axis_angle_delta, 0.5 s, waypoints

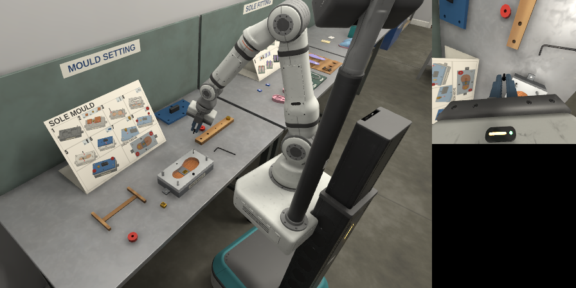R 464 149 134, 29 10 -95, -78 -55 -29, 9. Base. Camera -323 750 885, 56 -52 -64, -64 -77 6

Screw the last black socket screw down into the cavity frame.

position: -3.6 8.8 -1.1; rotation: -0.22 0.09 0.97 45.8; gripper: 0.0
base: 0.0 0.0 0.0
